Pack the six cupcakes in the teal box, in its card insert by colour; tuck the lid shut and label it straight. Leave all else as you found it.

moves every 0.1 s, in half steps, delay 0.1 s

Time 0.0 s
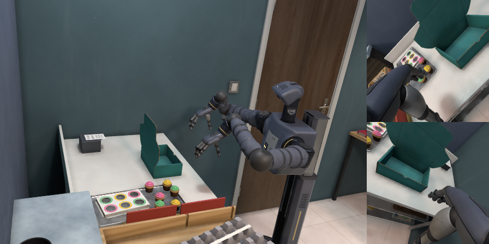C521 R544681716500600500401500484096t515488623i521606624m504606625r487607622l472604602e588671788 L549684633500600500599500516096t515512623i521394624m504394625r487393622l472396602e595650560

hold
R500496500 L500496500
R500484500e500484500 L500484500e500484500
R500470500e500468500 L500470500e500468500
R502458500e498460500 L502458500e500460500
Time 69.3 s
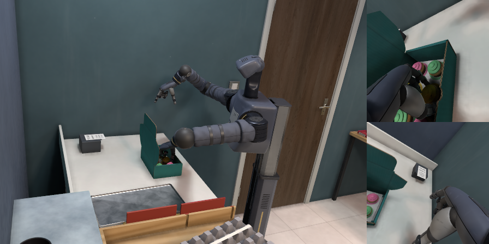C521 R487651731500600500400500492072t515488623i515605624m506543578r490540569l479539565e552640793 L497720679500600500586500449024t515481624i515427625m507456569r490459561l479460555e515645589

Rl500500496
Rl500501497
Rr500500499l500501497
Rr500500499
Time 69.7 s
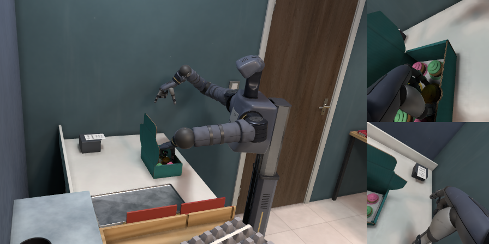C521 R487651731500600500400500492072t515488623i515605624m506543575r490540567l478539561e552640793 L497720679500600500586500449024t515481624i515427625m507456569r490459561l479460555e515645589

hold
Rt500502501i500494502 Li500503500
Rt500510502i500484502 Lt500499500i500501500
Rt500512501i500484501 Lt500501500i500499500
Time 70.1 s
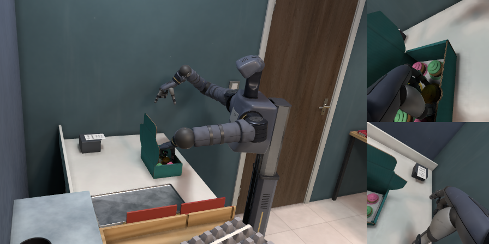C521 R487651731500600500400500492069t515489623i515602625m506543575r490540566l478539560e552640793 L497720679500600500586500449024t515481624i515427625m507456569r490459561l479460555e515645589

Rt500513501i500489500 Lt500502500i500498500
Ri500491499 Lt500503500i500497500
Ri500488500 Lt500504500i500496500
Rt500503498i500488500 Lt500506500i500493500m500500502r500500502l500500501
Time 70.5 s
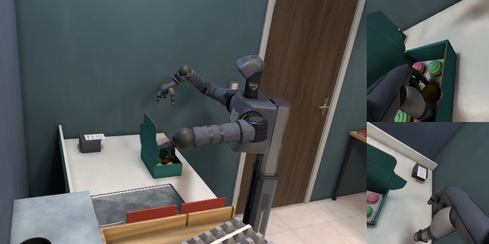C521 R487651731500600500400500492045t515504626i515584625m506543575r490540566l478539560e552640793 L497720679500600500586500449028t515483625i515424625m507456569r490459561l479460555e515645589

Rt500507499i500495500 Lm500500504r500501503l500501503
Rt500510500i500496500 Lm500500504
Rt500511500i500497500 Lm500500503r500501503l500501503
Rt500502500i500498500 Lt500501500
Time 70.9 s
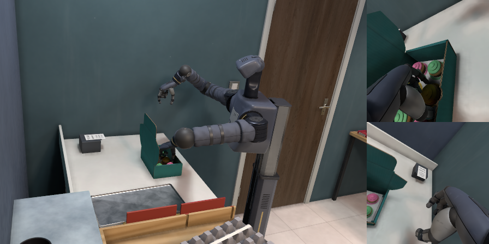C521 R487651731500600500400500492033t515512625i515575625m506543575r490540566l478539560e552640793 L497720679500600500586500449036t515488625i515418625m507456573r490460564l478461558e515645589

Rt500513498i501485497m500500498r500500498l501500499 Lm500500501
Rt500504500i500499500m500501500r500501500l501500500 Lr500500501
Rt500504500
R499500498m500500501r500500501
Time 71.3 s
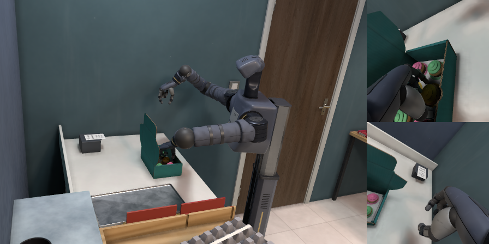C521 R487651731500600500400500492020t515521624i516569625m506543574r490540566l479539559e552640793 L497720679500600500586500449037t515489625i515418625m506456574r491460565l478461559e515645589

R486504488502486500500 L500486500
R472508474503470503500 L500466500
R460512463507454506500 L499450498499502498500
R453516457507444506500 L499440498500506494500
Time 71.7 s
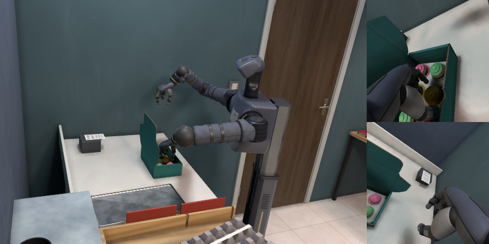C521 R482652728499600502403499477023t515520624i515573625m506543574r490540566l479539560e549642791 L497715679501600500586500449037t515489625i515418625m506456574r491460566l478461559e515644588

R455516460506440508500 L498424493497512487500e500436485
R460516463506440510500e487508493 L497408489496518483500e505422479
R465516468504438509500e476516481 L499398481497526479500
R466518471503438511500 L499398473499530479500
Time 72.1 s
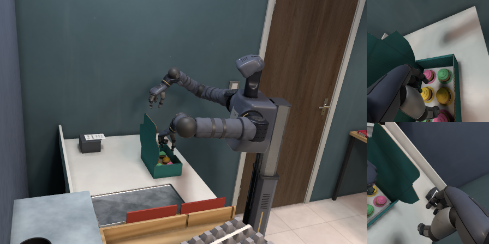C521 R473656719491600505423496436023t515520624i515573625m506543574r490540566l479539560e543644787 L497697677511599497579490440037t515489625i515418625m506456574r491460566l478461559e516631585

R470520474501438513500 L502402461506536483500
R472520479497440514500 L504406452511540488500
R476520481495440513500 L507418442516542496500
R479520486493440513500 L508430436521544505500
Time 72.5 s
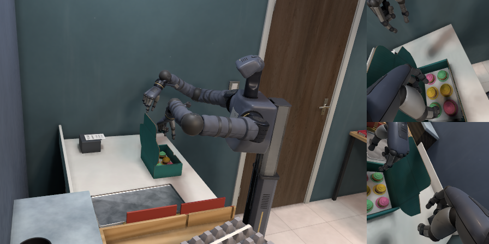C521 R466661714482598497460490409023t515520624i515573625m506543574r490540566l479539560e537650782 L498676668520598498558487420037t515489625i515418625m506456574r491460566l478461559e521622573

R480520489490440514500 L507446432526544513500
R478518490488440514500 L503458431526542519500
R477516492489440512500 L498472427525538525500e556540426
R479516493489438512500 L491484423524536529500e561542429
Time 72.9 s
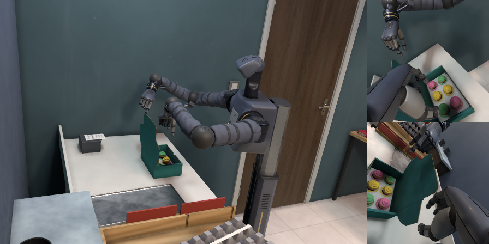C521 R461665711478595480506481402023t515520624i515573625m506543574r490540566l479539560e532655776 L498665654509599512530509405037t515489625i515418625m506456574r491460566l478461559e531628555

R480514491487438511500 L481496421520532534500e561542439
R480512489487440509500 L471508420516530541500
R483514487489440510500 L463522429511526544500
R486518484489442510500 L461532443507520547500
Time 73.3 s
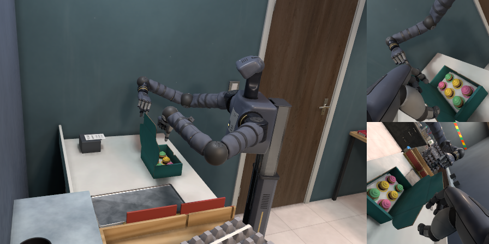C521 R457667708485591461550473418023t515520624i515573625m506543574r490540566l479539560e521656763 L493664637486595526502527404037t515489625i515418625m506456574r491460566l478461559e544637541

R492520483490448508500e460468432 L469534467504514542500
R498518485492458506500e472464449 L480530491502510532500
R502512492497476505500e486478476 L491518502499506518500
hold
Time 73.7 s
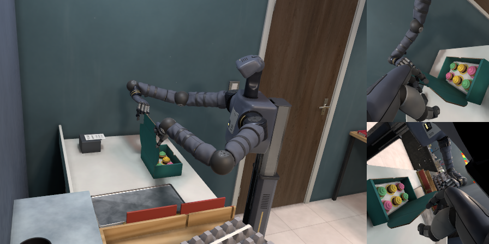C521 R456671704496587451577472443023t515520624i515573625m506543574r490540566l479539560e512649749 L486671631464588532485528405037t515489625i515418625m506456574r491460566l478461559e551644537

L501500504500500502500
L501500502
Lt500498500i500503500
Lt500495500i500505500
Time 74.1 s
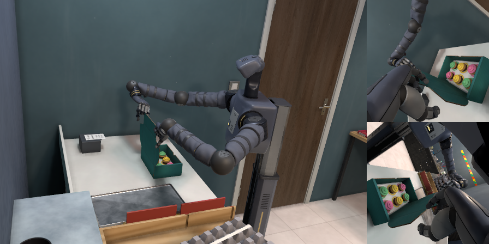C521 R456671704495587451578472444023t515520624i515573625m506543574r490540566l479539560e511649748 L486671632462587531484528405037t515489625i515418625m506456574r491460566l478461559e551645537

Li500505500
Lt500496500i500505500
Lt500496500i500505500
R500500500 Lt500496500
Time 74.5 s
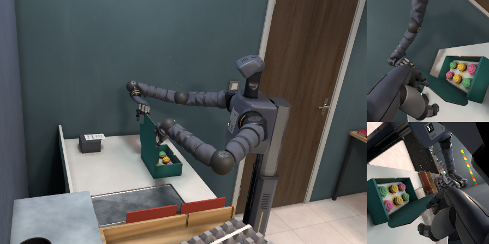C521 R456671704495587451578472444023t515520624i515573625m506543574r490540566l479539560e511649748 L486671632462587531485528405029t515484625i515424625m506456574r491460566l478461559e551645537

Lt500496500
Lt500496500i500504500m500500499r500500499l501500499
Lt500499500i500500501m500500501r499500500l501500500
R504512493 L498510508i500499500
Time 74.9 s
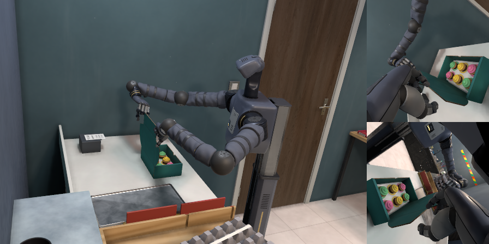C521 R456671704495587451578472444023t515520624i515573625m506543574r490540566l479539560e511649748 L486671631462587531485528405022t515480625i515428625m507456573r491460565l479461559e551645537

R506526485500498500500 L494526517
R505538489 L494538515
R501542496500502500500 L499542506500498500500
R504530501500520500500 L503530503500480500500
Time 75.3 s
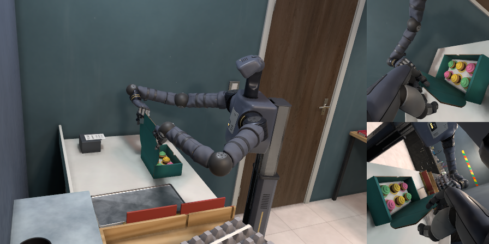C521 R457678702496587451578472444023t515520624i515573625m506543574r490540566l479539560e512652748 L485677634463587531485527405023t515480625i515426625m507456575r490460566l479461559e550647539

R512512501498542500500 L509514506500458500500
R518502503498550500500e561540584 L514500510502452500500
R516498504498548500500e558528573 L514496512501454502500
R512498501498546500500 L510498511502454500500t500499500
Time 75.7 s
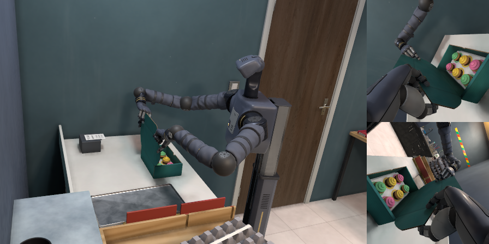C521 R458681702482587454559472424023t515520624i516573625m506543574r490540566l479539560e521660760 L486681635455587520512528405024t515481625i515426625m507456575r490460566l479461559e553645536

R513498497496550499500 L508500510502450500500
R516498496496554499500t501501500i499500500 L507500512504444501500i499500500
R517498496496558499500 L509496515503440503500
R519498497496562499500t502502500 L508496517501436502500t502498499
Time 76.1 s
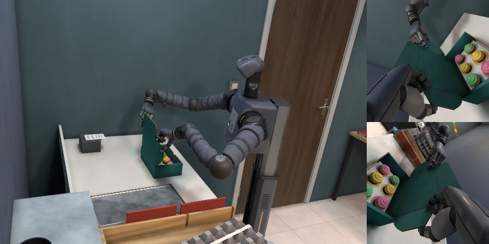C521 R461681702467587463525471408024t513519624i516573625m506543574r490540566l479539560e534665773 L488681637451587503547529417025t513481625i515426625m507456575r490460566l479461559e551650539

R518498494496564501500t503503500i499501500 L504498517501434502500t502497499i499501500
R517500490496562501500 L503498519501436504500
R523498483496548501500i498500499 L504498526501448502500t502497500i500503500m500500499
R531496475496532501500t503501500 L506498534500464502500t502496500i500504499m500500497r500499498l500500498
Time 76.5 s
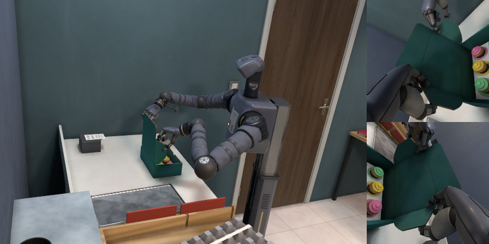C521 R464681701453586480482469407023t514521624i515574626m506543574r490540566l479539560e546663784 L489680641452586482578532446023t514480624i515426625m507456575r490460566l479461559e538661554

R533498467498518500500t503501500i500499500e505496505 L501500544498480501500t501500501i501500500m499500500r500500501l500500501
R530500462t503502500 L496500547498492500500i500499500m500500501r500500501l500500501
R522500464500502500500 L492500539t502500500
L493500521
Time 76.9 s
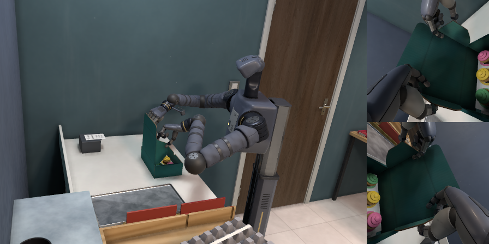C521 R471680694451586485472468410024t515519625i515573625m506543574r490540566l479539560e548662785 L489680649454586476584533456025t513482625i515427625m506457574r490460566l479461560e528665570

R503500495 Lt503497499
Lt503496500
R500500498t502503500 L500500502t502495500
R503500488 L495500511t502495500
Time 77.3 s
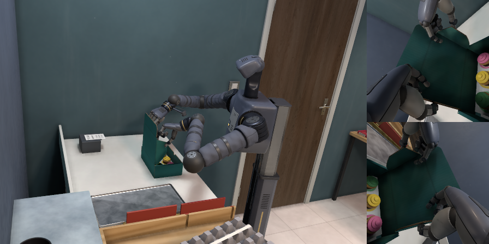C521 R471680693451586485472468410024t515520625i515573625m506543574r490540566l479539560e547663785 L489680651454586476584532456025t515482625i515427625m507457574r490460566l478461560e527665573

R508498477 L491502518
R506498483 L494502515t502495499
L499500506
hold
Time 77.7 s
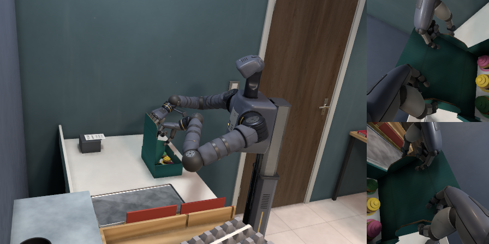C521 R472680690451586485472468410024t515520625i515573625m506543574r490540566l479539560e545664783 L487680654455586476584532456023t515480624i515427625m507457574r490460566l478461560e526666576

Rt501503499
R500500498
Rt501504499
hold
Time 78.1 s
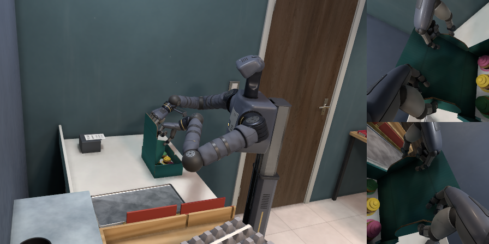C521 R472680690451586485472468410024t515520624i515573625m506543574r490540566l479539560e545664783 L487680653454586476584532456022t515479624i515427625m507457574r490460566l478461560e526666576

Lt501498500
R500498502t501500500i500504500 L502500499t501502500i500496500
R496498517498490500500t501490500i500512500 L508498484501512502500t501512500i500488500
R488496538498478500500t501482500i500516500 L515494465503526503500t502519500i500483500
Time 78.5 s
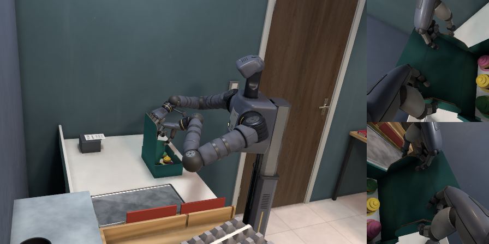C521 R472680690451586484473467409025t515519624i515576625m506543574r490540566l479539560e545664783 L488680653454586477583533455025t515481624i515425625m507457574r490460566l478461560e526666575

R476492545499466498500t501481499e504488507 L514490454504536499500t502519499i500487500
R467486539498458493500t501485499 L505484450507542496500t501515499
R466470528496462483500t500497500i500503500 L497470454516536487500t499503500
R469454523497472470500t499503501 L496456460524524479500t498497501
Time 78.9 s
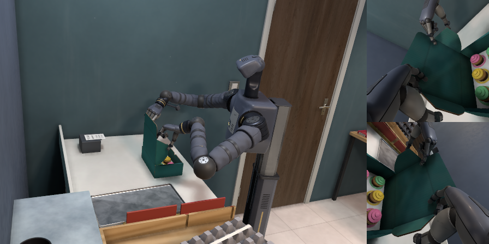C521 R467678699461587471496466406053t516499624i515590625m506543574r490540566l479539560e546662784 L490677644451587494569534436054t517502624i515410625m507456574r490460566l479461560e537662555

R474464539497484464500 L510466453529514474500t499495501
R474486560497492462500t499503500 L523490442529508474500e585466427
R467500558499494456500 L516504436532508471500t500498500
R456506542498494452500i500499500 L495506439535508468500
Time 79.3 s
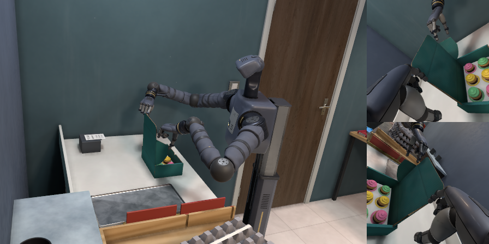C521 R462672708489593465497464407049t515503624i515591626m506543574r490540566l479539560e535659777 L493673634469593517568535436049t515498625i515410625m507456574r490460566l479461560e552653538

R447510515497494456500 L471508453534506472500
R446514492499494463500 L454510470529504474500
R452514479500496467500 L453510482526504478500
R475512469500496467500 L463510507524504479500
